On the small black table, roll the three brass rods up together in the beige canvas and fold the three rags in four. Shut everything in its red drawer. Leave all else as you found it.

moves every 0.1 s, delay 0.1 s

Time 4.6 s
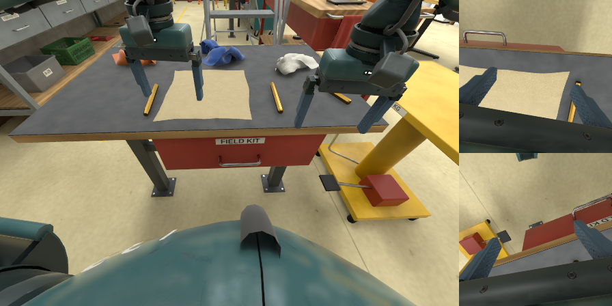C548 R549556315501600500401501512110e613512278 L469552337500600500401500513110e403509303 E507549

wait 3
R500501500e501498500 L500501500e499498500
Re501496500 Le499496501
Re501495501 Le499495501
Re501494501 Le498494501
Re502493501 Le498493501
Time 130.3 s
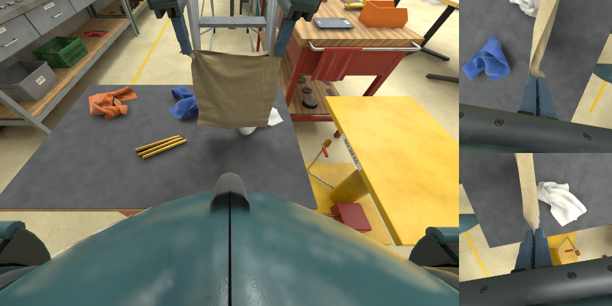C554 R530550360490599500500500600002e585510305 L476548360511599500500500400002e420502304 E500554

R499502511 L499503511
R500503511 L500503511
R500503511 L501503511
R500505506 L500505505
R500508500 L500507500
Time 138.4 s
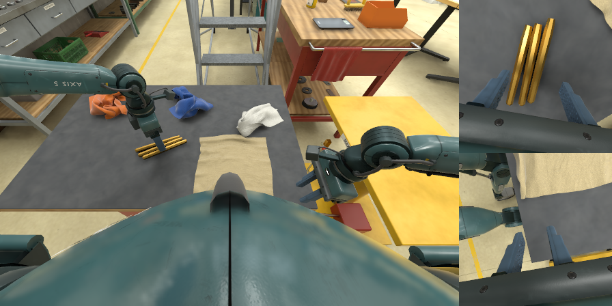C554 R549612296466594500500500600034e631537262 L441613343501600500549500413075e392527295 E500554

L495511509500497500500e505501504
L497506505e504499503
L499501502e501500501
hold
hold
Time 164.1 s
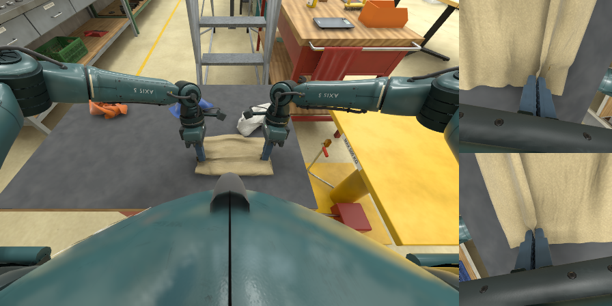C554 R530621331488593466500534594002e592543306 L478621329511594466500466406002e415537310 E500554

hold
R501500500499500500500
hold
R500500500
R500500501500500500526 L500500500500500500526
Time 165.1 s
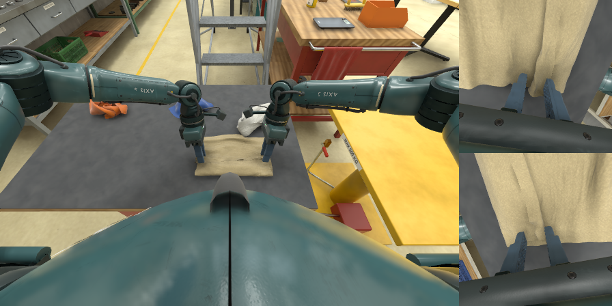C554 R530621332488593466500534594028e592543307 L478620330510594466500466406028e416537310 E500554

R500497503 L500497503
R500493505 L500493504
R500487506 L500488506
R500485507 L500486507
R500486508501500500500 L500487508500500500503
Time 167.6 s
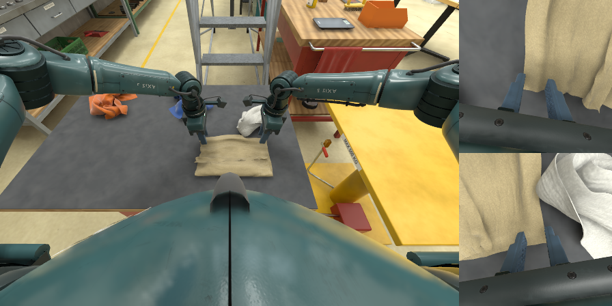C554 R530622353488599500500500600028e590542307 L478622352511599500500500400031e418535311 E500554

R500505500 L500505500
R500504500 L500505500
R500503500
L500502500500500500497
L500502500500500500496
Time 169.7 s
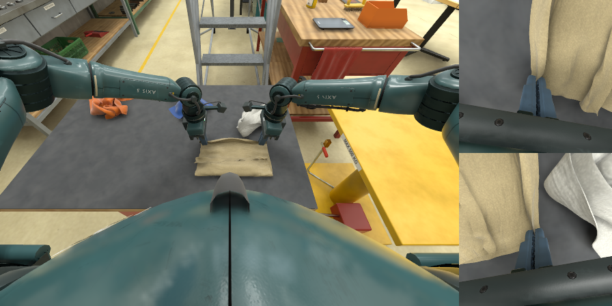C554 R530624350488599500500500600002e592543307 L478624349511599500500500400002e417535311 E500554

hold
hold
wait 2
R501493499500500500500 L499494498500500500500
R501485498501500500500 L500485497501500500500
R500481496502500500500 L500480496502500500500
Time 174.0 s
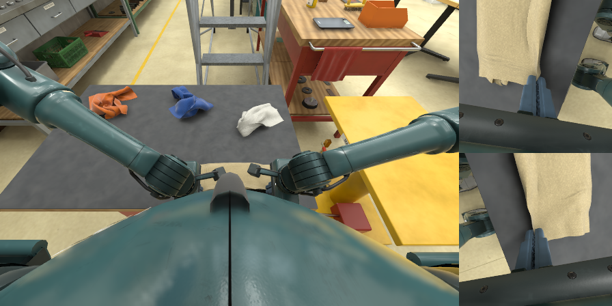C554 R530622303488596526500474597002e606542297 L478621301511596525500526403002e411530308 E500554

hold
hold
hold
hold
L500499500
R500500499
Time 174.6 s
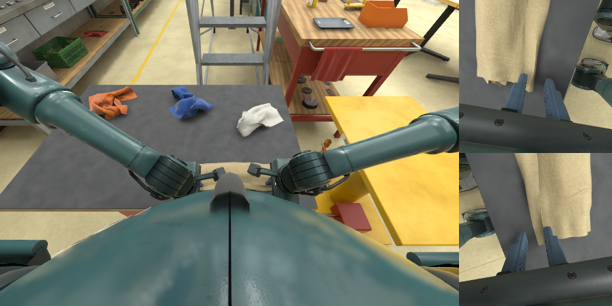C554 R530621303488596526500474597026e607542297 L478621300511596525500526403026e411531308 E500554

L500499499
R500499499
R500495498 L500496499
R500489497 L499490497
R501485497 L499485496
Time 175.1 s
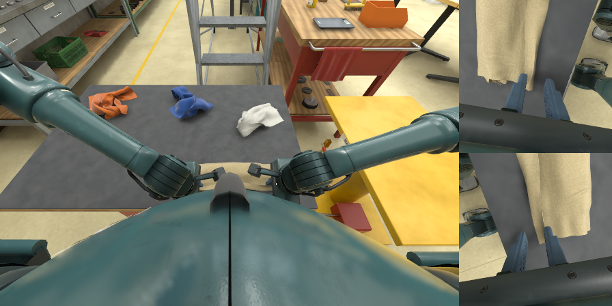C554 R530620303488596526500474597026e607542297 L478620300511596525500526403026e411530308 E500554

R501483496 L499483496
R497486500499500499540 L494486502499500499540
R490492509496500498540 L483492511496500497540e466493480
R485497515494500498538e482490514 L476496518493500496540e453502471
R483498517493500498500 L473497520492500496533e453507467
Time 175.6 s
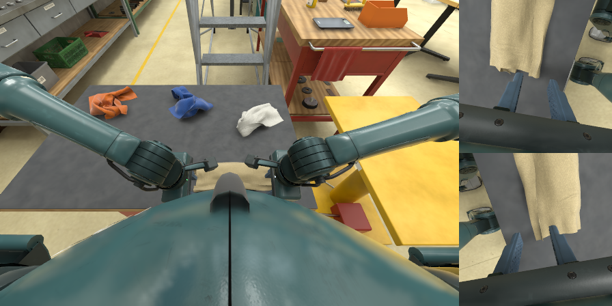C554 R528613304490597522500478598045e605537299 L473613302513597522501522402042e403525303 E500554

R484497516493500498500 L474496519493501496500e464503469
R485497516493501498500 L474496519493501496500e469505470
R485498516493501498500 L474496520493501496500e473508472
R484498516493500498500 L474496520493501496500e480505477
R484499514494500498500 L474496520494501496500e485501481
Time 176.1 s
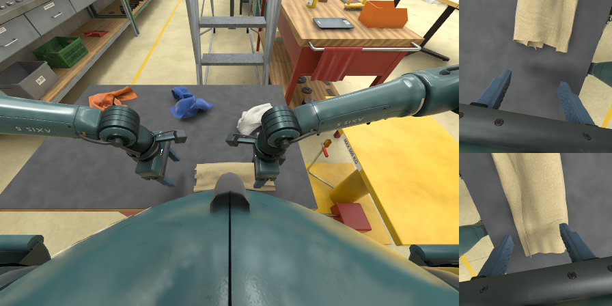C554 R519612313494599509500491600070e595534305 L459611313521597508501508400070e383528286 E500554

R485501510497500498500 L474496520494501496500e489499485
R485504507498500498500 L480497515495500497500
R485504507 L490498507497500499500
R485504507499500499500 L498500501
R485504507498500499500
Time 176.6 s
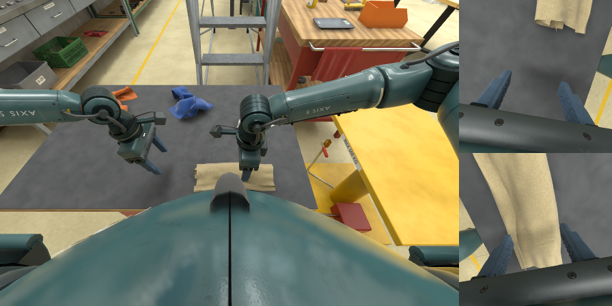C554 R510614318498600503500497600070e582536311 L450610320526596500500500400070e378529280 E500554

R485504507498500498500
R485504508499500498500
R488503505499500499500
hold
R499500501
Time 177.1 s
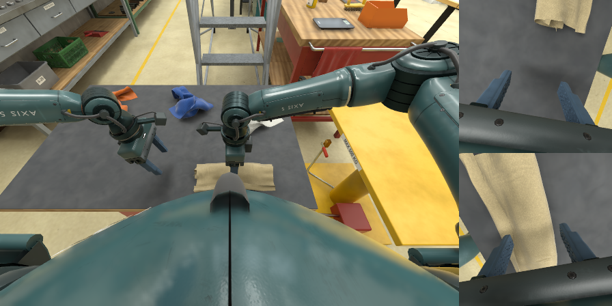C554 R504616321500600500500500600070e575538313 L450610320526597500500500400070e378529280 E500554

hold
hold
R500505501
R500510501
R500513501
R501512501
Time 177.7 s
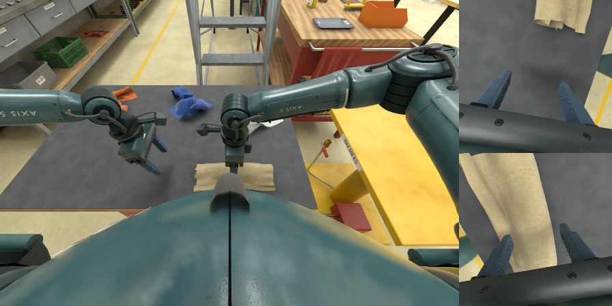C554 R504618322500600500500500600070e574539313 L450610320526597500500500400070e378529280 E500554

R500510501
R500507501
R500506500
R500506500
R500506500
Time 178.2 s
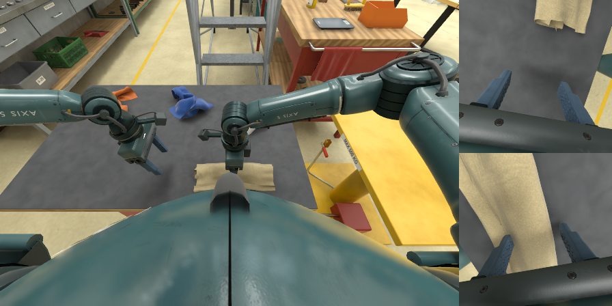C554 R504623322500600500500500600070e573542313 L450610320526597500500500400070e378529280 E500554

R500506500
R500504500
hold
hold
R500502500500500500494
hold
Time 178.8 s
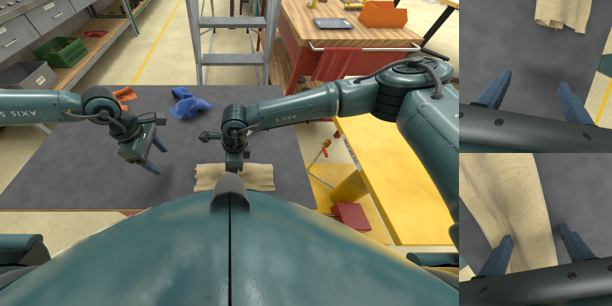C554 R504625322500600500500500600070e573543313 L450610320526597500500500400070e378529280 E500554

hold
hold
R501502500501500500494
hold
hold
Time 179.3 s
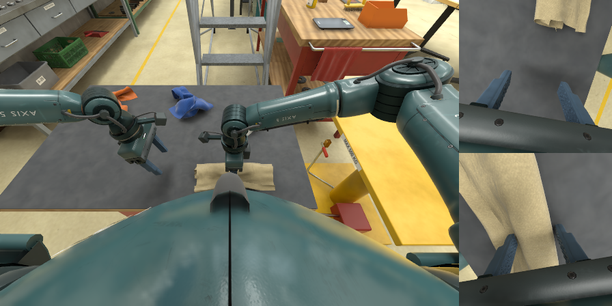C554 R504625322500600500500500600058e573543313 L450610320526597500500500400070e378529280 E500554

hold
R501502501501500500494
hold
R501502501500501499497
hold
R500502500501500500490
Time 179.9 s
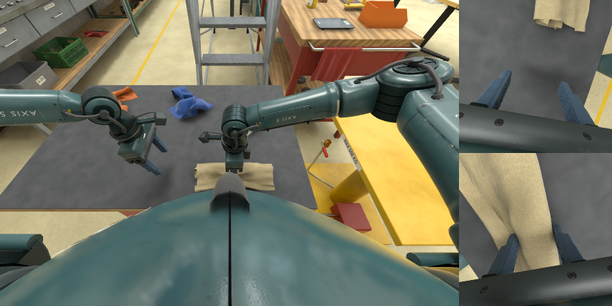C554 R504625322500600499500501600051e573543313 L450610320526597500500500400070e378529280 E500554

R500502500501500500490
R501502500500500500490
R501502500500500500490
R501502500501500500490
hold
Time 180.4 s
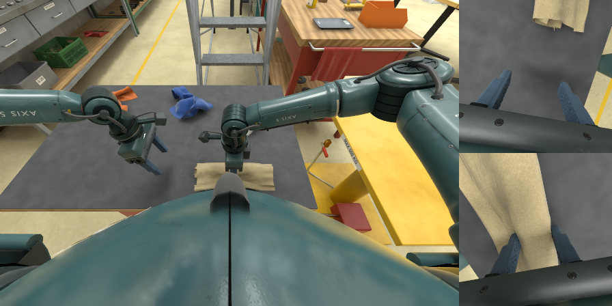C554 R504624322500600499500501600046e573543313 L450610320526597500500500400070e378529280 E500554

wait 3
R501501500
R501499500
R501498500
R500496501
R500495501
R500494501
R500493500
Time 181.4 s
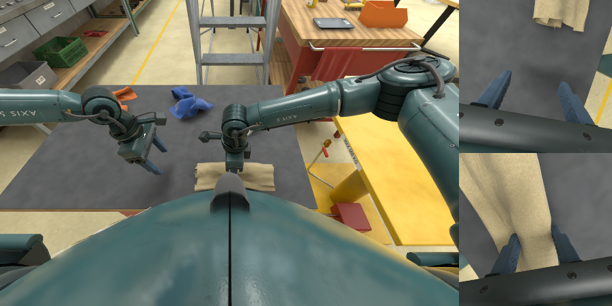C554 R504624322500600500500500600046e574542313 L450610320526597500500500400070e378529280 E500554

R499493500
R499493500
R499492499
hold
R500496500
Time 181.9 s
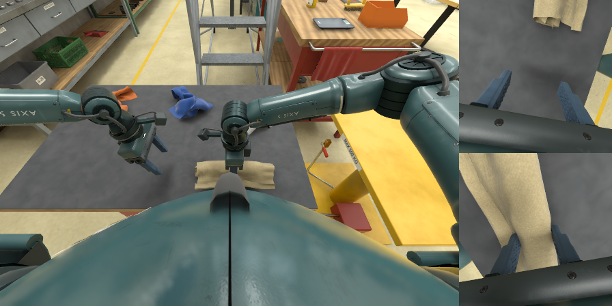C554 R504621322500600500500500600046e574541313 L450610320526597500500500400070e378529280 E500554

hold
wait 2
R502494502
R504490504
R505488505
R505488505
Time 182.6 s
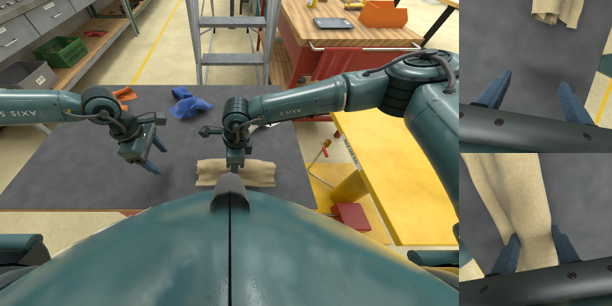C554 R505619323500600500500500600046e575540313 L450610320526597500500500400070e378529280 E500554

R505488505
R506488505
R508489507
R510490509
R511490510e509493498
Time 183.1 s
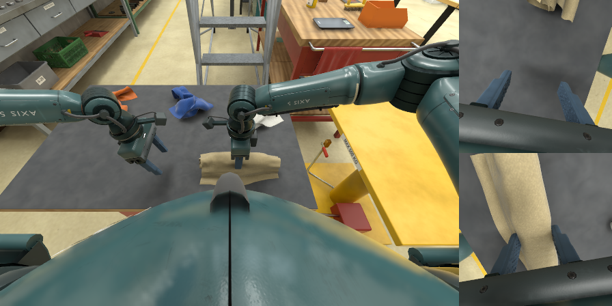C554 R508614326500600500500500600046e579536312 L450610320526597500500500400070e378529280 E500554

R511490510e506493498
R511490510e509494497
R512490510e508493497
R512489510
R511490510
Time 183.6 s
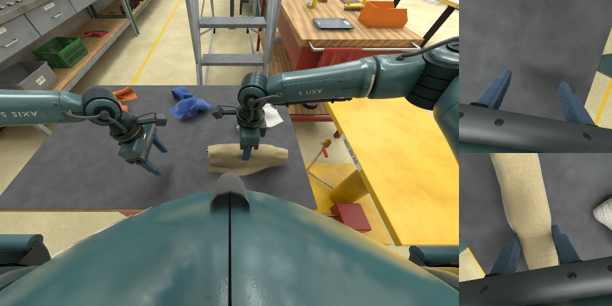C554 R515609332500600500500500600046e584533310 L450610320526597500500500400070e378529280 E500554

R506493506
hold
hold
hold
hold
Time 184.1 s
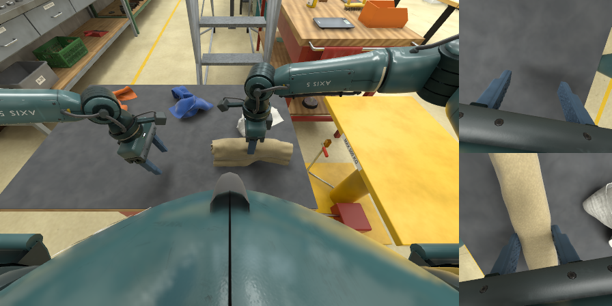C554 R517607334500600500500500600046e585532310 L450609320526597500500500400070e378529280 E500554

hold
hold
hold
hold
hold
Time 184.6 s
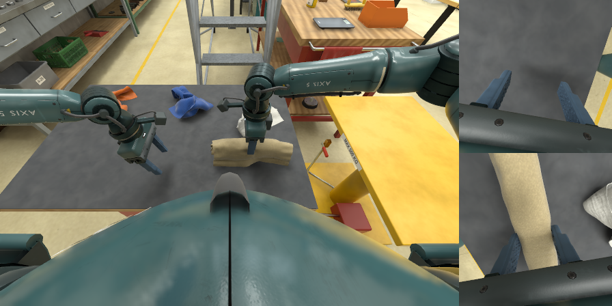C554 R517607334500600500500500600046e585532310 L450609320526597500500500400070e378529280 E500554

hold
hold
hold
hold
hold
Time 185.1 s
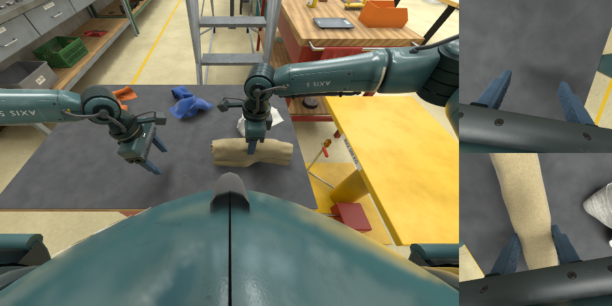C554 R517607334500600500500500600046e585532310 L450609320526597500500500400070e378529280 E500554

hold
hold
R501502498
R503507496
R504509495
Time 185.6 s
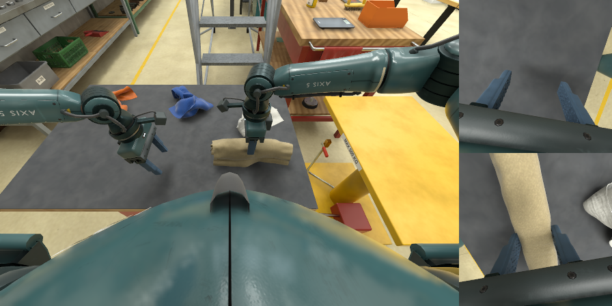C554 R517609333500600500500500600046e585533310 L450609320526597500500500400070e378529280 E500554

R504509496
R503509496
R503508495
R504506492
R504505489
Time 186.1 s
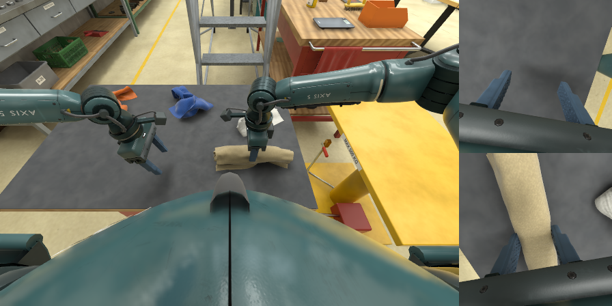C554 R519615331500600500500500600046e587536309 L450609320526597500500500400070e378529280 E500554

R503504487
R502503487
R502503487
R503504487
R503504486
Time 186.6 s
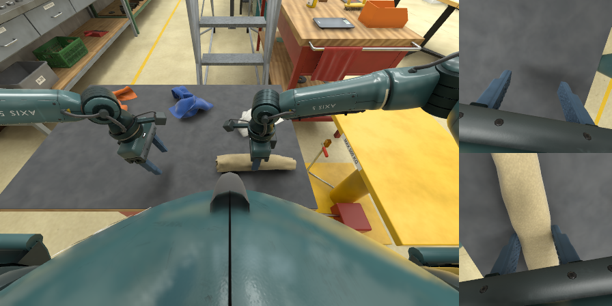C554 R521617325500600500500500600046e589537308 L450609320526597500500500400070e378529280 E500554

R503503487
R502502487
R502501486
R502501486
R501501486
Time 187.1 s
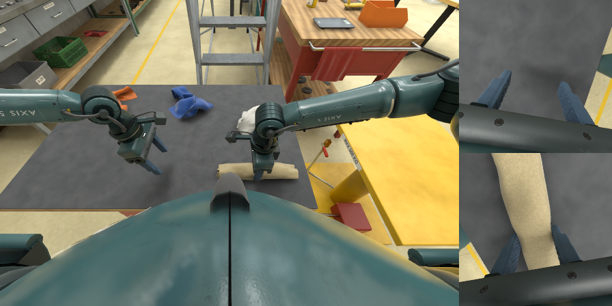C554 R522620317500600500500500600046e591538307 L450609320526597500500500400070e378529280 E500554

R501501486
R502501486
R502501487e500499500 Le499500500
R501501487e500498500
R500501491
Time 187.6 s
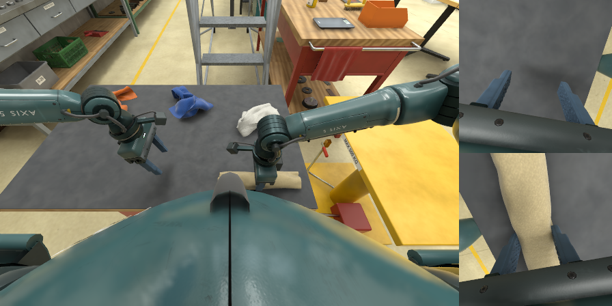C554 R523622310500600500500500600046e593540306 L450610320526597500500500400070e378529280 E500554

R500501496
R500500499
R500500499
hold
hold
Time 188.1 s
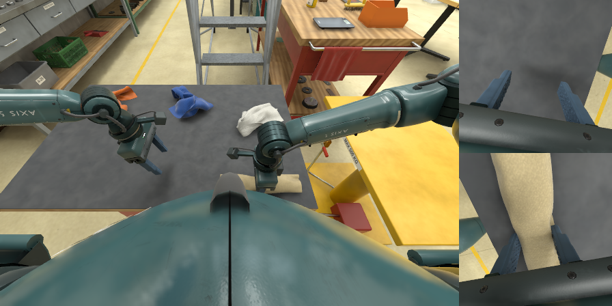C554 R523623308500600500500500600046e593540306 L450609320526597500500500400070e378529279 E500554

hold
hold
R500499500
R500500500
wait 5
R500499500500500500504
hold
R500501500500500500516
hold
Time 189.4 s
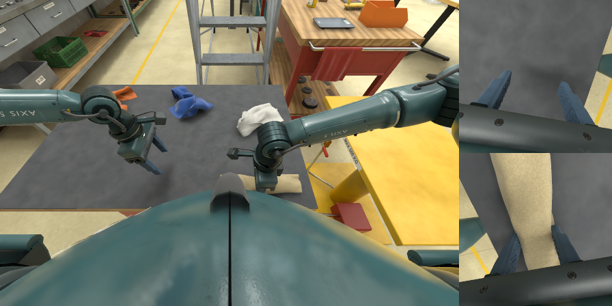C554 R523623308500600500500500600051e593540307 L450609320526597500500500400070e378529279 E500554

hold
hold
R500496499
R500488499
R500482500
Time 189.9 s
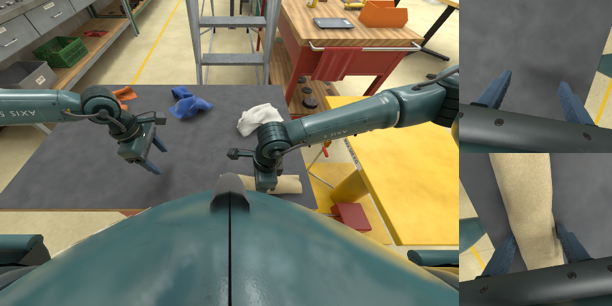C554 R523623308500600500500500600063e593540307 L450609320526597500500500400070e378529279 E500554

R500481500
R500479505501500499500
R500476512502500500500
R500473517503500500500
R500471519504500500500
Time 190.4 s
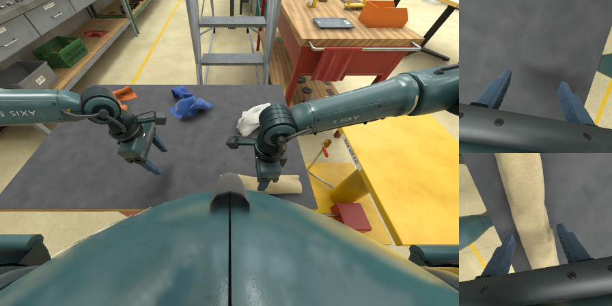C554 R523610311500600502500498600062e595532306 L450609320526597500500500400070e378529280 E500554

R500471519504500500500
R500472519504500500500e499482498
R500478515
R500489507
hold
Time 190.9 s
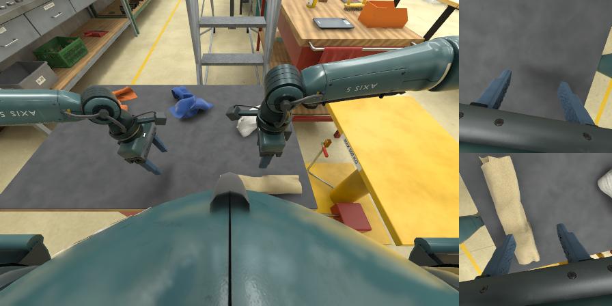C554 R523597320500600508500492600062e595525305 L450609320526597500500500400070e378529280 E500554

hold
R504496516503500500496
R508492533506500500492
R511490539507500500500
R511490539507500500497
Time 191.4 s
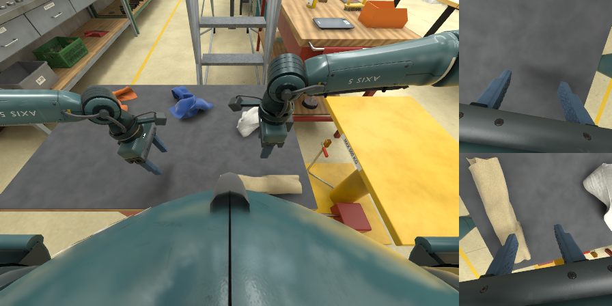C554 R525595329500599514500486599054e597524304 L450609320526597500500500400070e378529280 E500554

R510490538507500500500
R510491538507500500496
R511491538507500500500e500495499
R511491538507500500496
R510490539507500500500
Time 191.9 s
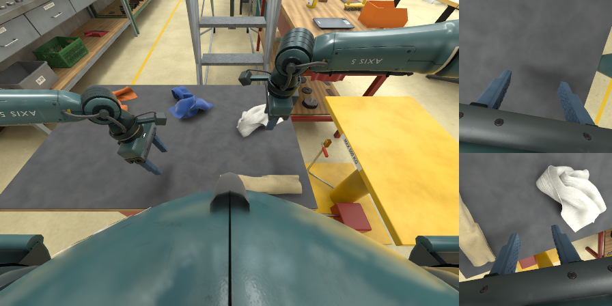C554 R531590348500597525500475597047e597523303 L450609320526597500500500400070e378529280 E500554

R510490538507500500497
R510490538507500500500
R510491535506500500500
R506494522504500500500
R502498507
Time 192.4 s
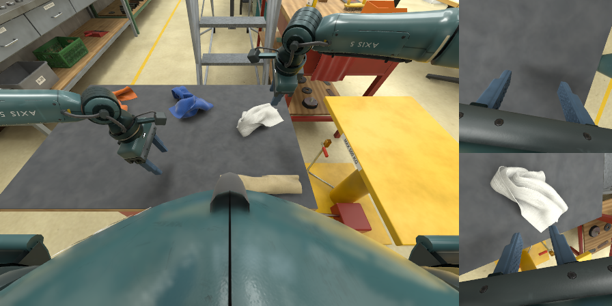C554 R537584370500593537500463593040e595523304 L450609320526597500500500400070e378529280 E500554

hold
hold
R502506502499494498500
R504512505498488497497
R505515506497485496500
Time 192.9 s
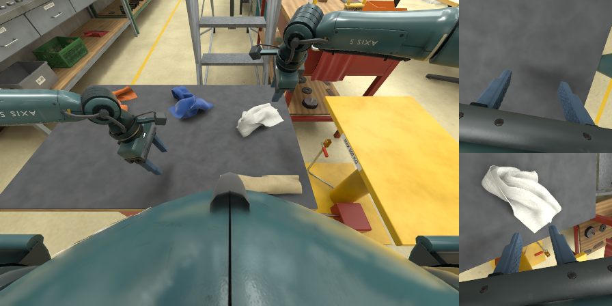C554 R537585371500593537496463593040e595523304 L450609320526597500500500400070e378529280 E500554

R505514506497484496500
R505513505497485496500
R505514505497485496500
R505513506497485496500
R504514506497485496500
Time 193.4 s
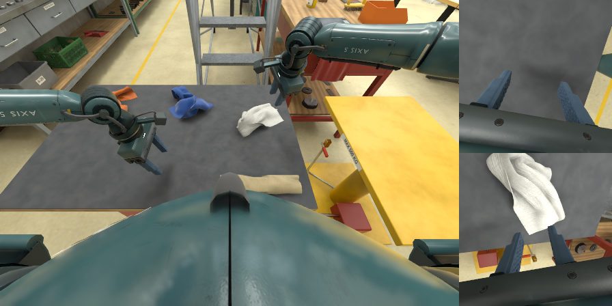C554 R540594374497595530465471589037e594529306 L450609320526597500500500400070e378529280 E500554

R504513505497485496500
R505513505497485496500
R505513505497485496500
R505513506497485496497
R505514506497485496500
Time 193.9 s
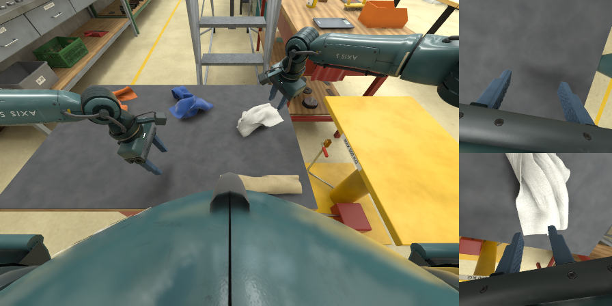C554 R542600376497597524441479578037e591532307 L450609320526597500500500400070e378529280 E500554

R505514506497485496500
R505513505497485496500
R505513505498485496500
R505513506498485496500
R505514506497485496500
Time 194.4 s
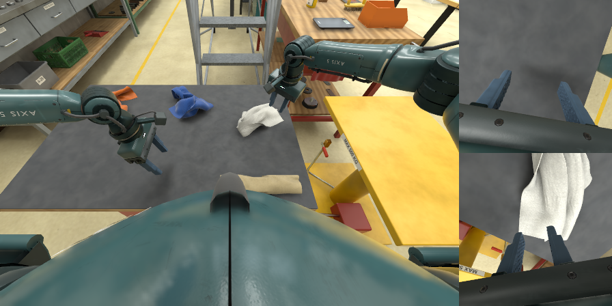C554 R545607379498598517420488559034e587537309 L450609320526597500500500400070e378529280 E500554

R504513506497485496500
R505513505497485496497
R505513505497485496500
R505513505497486496500
R503508503499491498500
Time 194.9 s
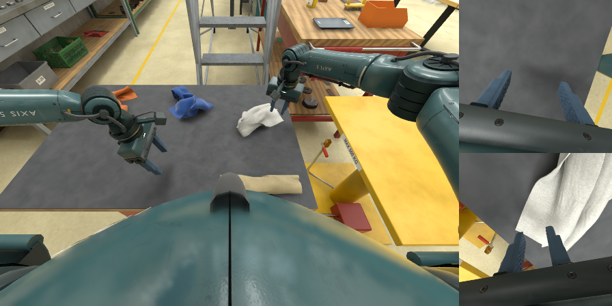C554 R548615382502599511406498535031e580542312 L450609320526597500500500400070e378529280 E500554

hold
R500500500500500500500
hold
hold
hold
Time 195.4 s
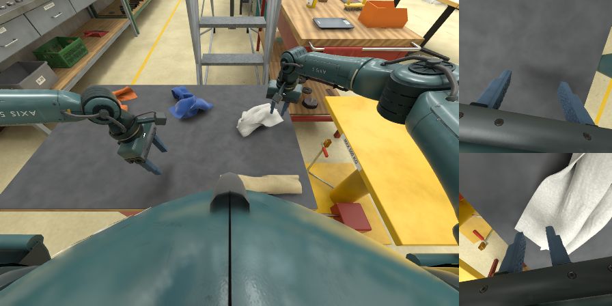C554 R548617383503599510404500527031e578543312 L450609320526597500500500400070e378529280 E500554

hold
hold
R501500501
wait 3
R500505500499500500500
R499510499
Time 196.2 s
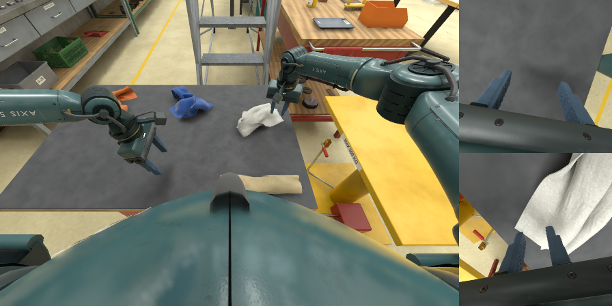C554 R549617383503599510404500527031e578543312 L450609320526597500500500400070e378529280 E500554

R499513498498500501500
R500512499498500501500
R500509499
R500506500
R500504500
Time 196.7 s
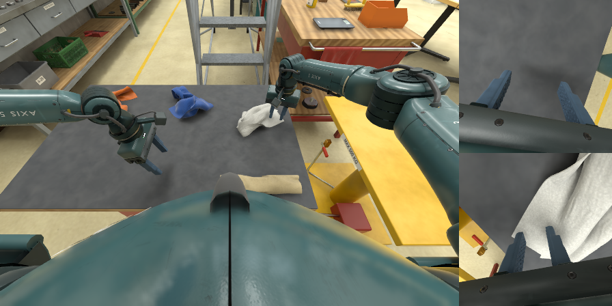C554 R548623383502600507404500527031e575547312 L450609320526597500500500400070e378529280 E500554

R500504500
hold
hold
hold
R500501500500500500495
hold
